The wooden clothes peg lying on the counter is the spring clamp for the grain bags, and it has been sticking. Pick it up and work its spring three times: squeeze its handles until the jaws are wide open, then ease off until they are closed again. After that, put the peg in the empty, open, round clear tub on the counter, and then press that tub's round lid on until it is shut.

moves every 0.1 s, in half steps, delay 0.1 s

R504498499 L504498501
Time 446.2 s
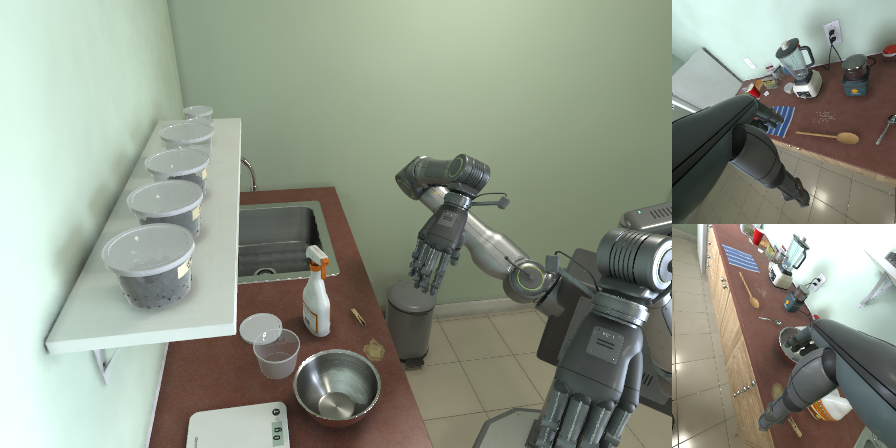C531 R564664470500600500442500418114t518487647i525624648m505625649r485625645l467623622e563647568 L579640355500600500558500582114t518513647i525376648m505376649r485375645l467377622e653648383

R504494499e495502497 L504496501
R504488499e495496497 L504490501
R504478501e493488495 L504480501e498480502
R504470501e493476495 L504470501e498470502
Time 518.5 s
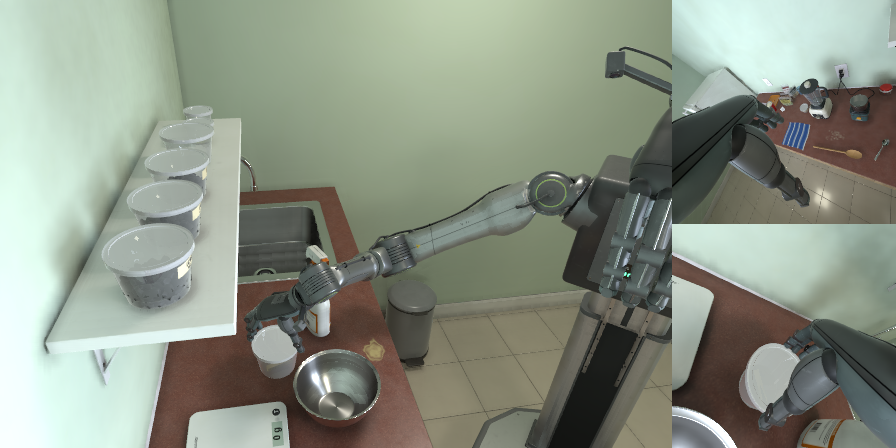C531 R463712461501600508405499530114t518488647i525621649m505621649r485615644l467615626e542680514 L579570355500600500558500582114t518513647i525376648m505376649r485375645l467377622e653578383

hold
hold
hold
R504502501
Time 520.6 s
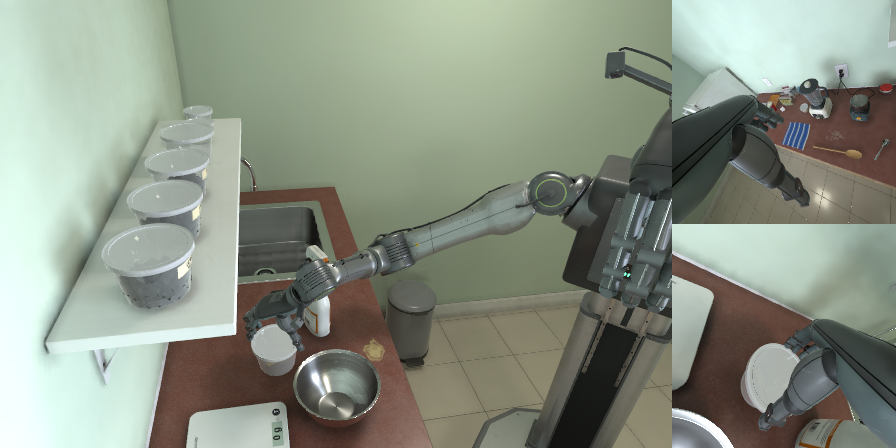C531 R462711461502600508405500530114t517488647i525621649m505621649r485615644l467615626e542679513 L579570355500600500558500582114t518513647i525376648m505376649r485375645l467377622e653578383

R504506501
hold
hold
hold
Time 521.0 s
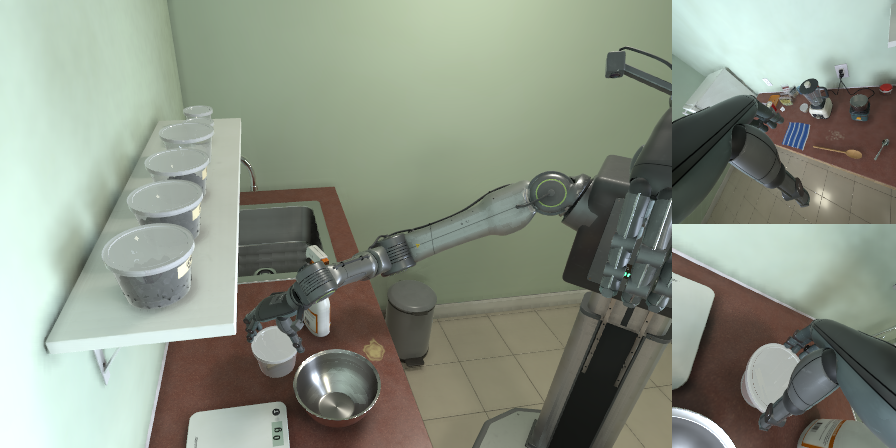C531 R463713461502600508405500530114t517488647i525621649m505621649r485615644l467615626e542680513 L579570355500600500558500582114t518513647i525376648m505376649r485375645l467377622e653578383

hold
Rt500505502i500497501m500499500
Rt501500500i500499500m500499500
Rt500499500i500501500m500501500r500501500l500501500
Rm500501500
Rt499500500i500501500m500502500r500502500l500501500
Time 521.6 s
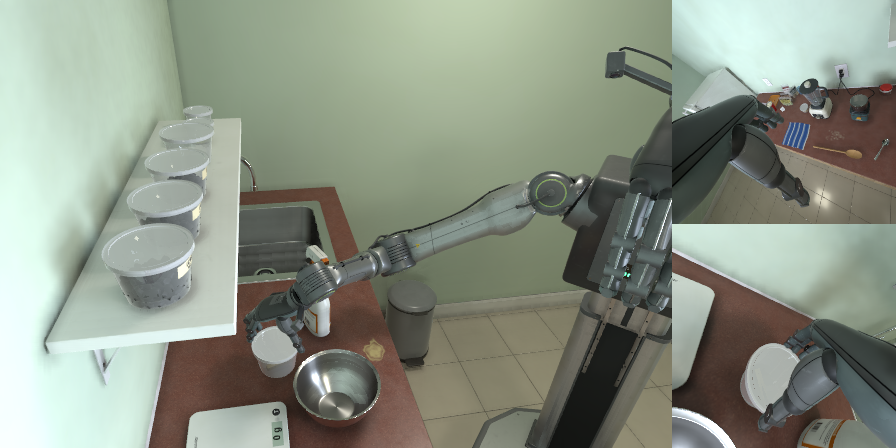C531 R463713461502600508405500530114t518486646i525623649m505622649r485615644l467616626e542680513 L579570355500600500558500582114t518513647i525376648m505376649r485375645l467377622e653578383

Rt500499500i500501500m500502500r500502500l500501499
Rt500496498i500504498m500505499r500506500l500504498
Rt500494497i500507497m500507497r500511499l500505498
Rt500492495i500507495m500509495r500516495l500508496
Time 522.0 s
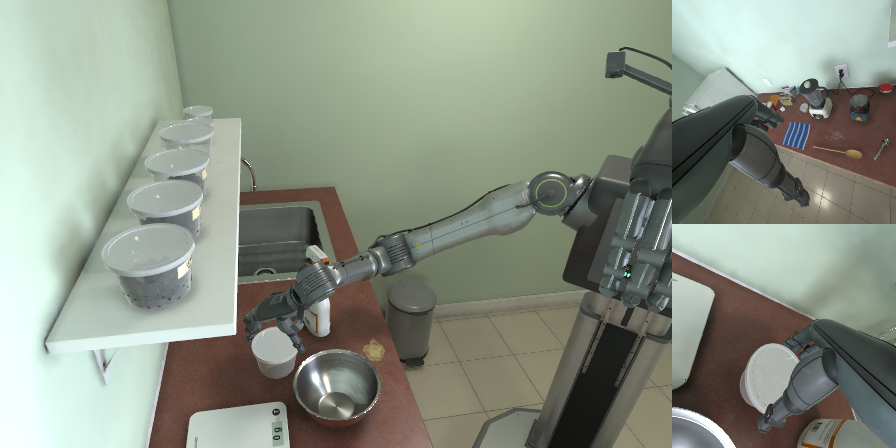C531 R463713461502600508405500530114t517485646i525624648m505625649r485618645l467616626e542680513 L579570355500600500558500582114t518513647i525376648m505376649r485375645l467377622e653578383

Rt500491495i500513494m500509495r500512495l500508495
Rt500496497i500511494m500506497r500509495l500507495
Ri500505497l500508495
R502486502t501500500i500500499l500508495
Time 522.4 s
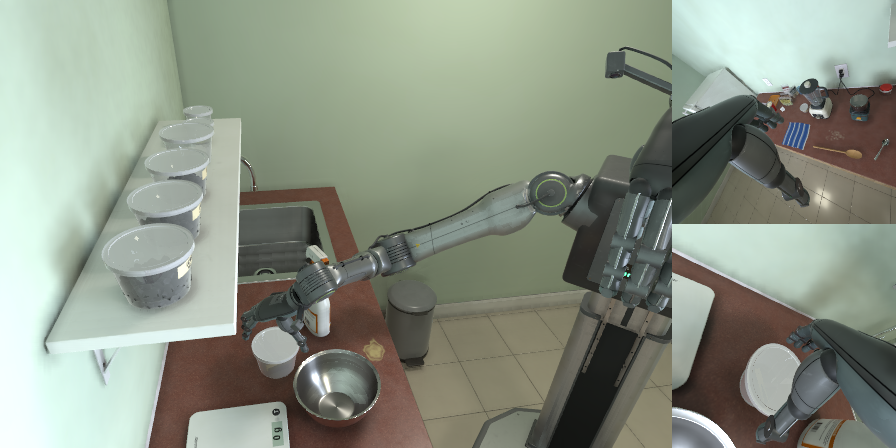C531 R463713461502600508405500530114t518476641i525637642m505636643r485635639l467627619e542680513 L579570355500600500558500582114t518513647i525376648m505376649r485375645l467377622e653578383

R502464502t501500500
R502434502
R504406499
R504396501t499500500
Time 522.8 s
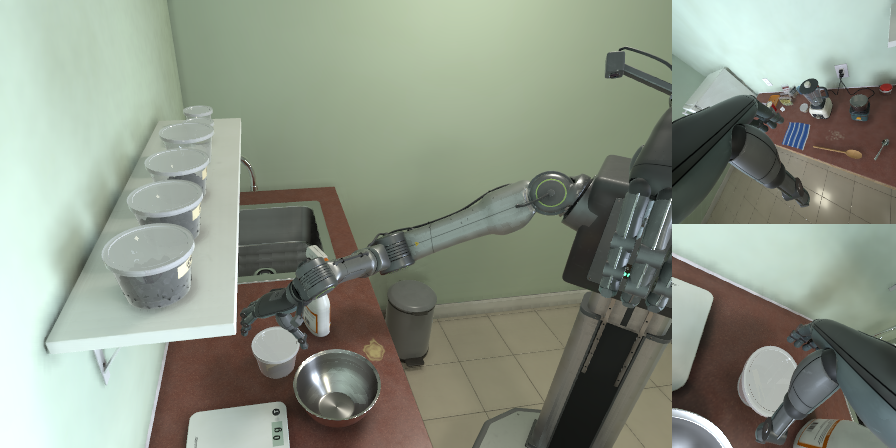C531 R462706461502600508405499530114t519476641i525635642m505636643r485637638l467632616e540675514 L579570355500600500558500582114t518513647i525376648m505376649r485375645l467377622e653578383

R504402501
R502424502
hold
R502480502
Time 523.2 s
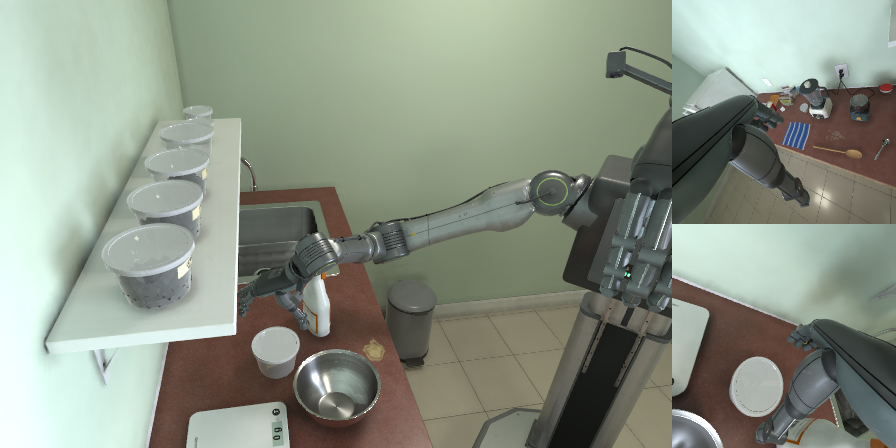C531 R463691461502600508405499530114t518476641i525635642m505636643r485637638l467632616e536668513 L579570355500600500558500582114t518513647i525376648m505376649r485375645l467377622e653578383

hold
hold
hold
hold
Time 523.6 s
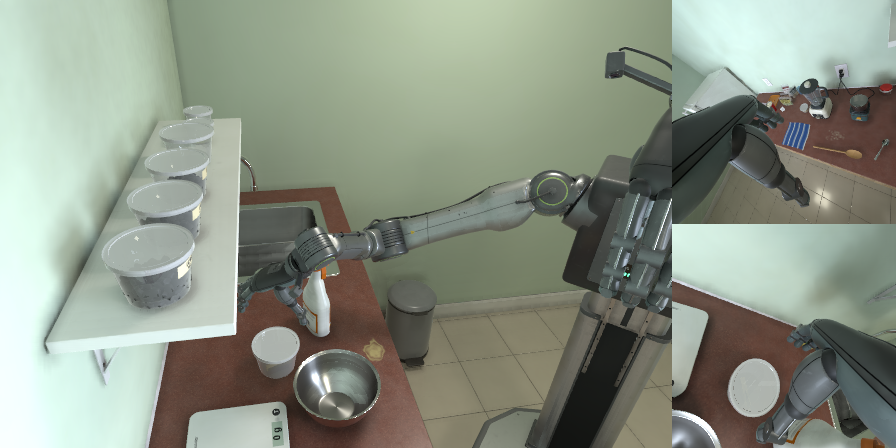C531 R462690461502600508405500530114t518476641i525635642m505636643r485637638l467632616e536668513 L579570355500600500558500582114t518513647i525376648m505376649r485375645l467377622e653578383

hold
R504498501
hold
hold
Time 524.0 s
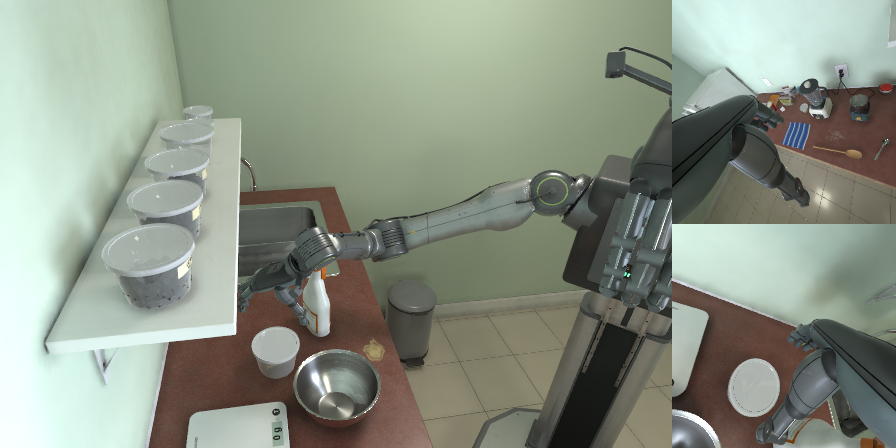C531 R463690461502600508405500530114t518476641i525635642m505636643r485637638l467632616e536668513 L579570355500600500558500582114t518513647i525376648m505376649r485375645l467377622e653578383

hold
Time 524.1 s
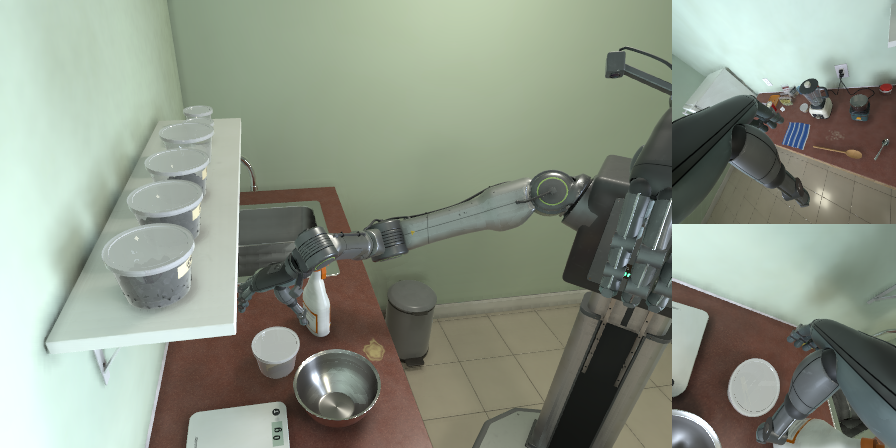C531 R463690461502600508405500530114t518476641i525635642m505636643r485637638l467632616e536668513 L579570355500600500558500582114t518513647i525376648m505376649r485375645l467377622e653578383

hold
hold
hold
hold
R504496501
done
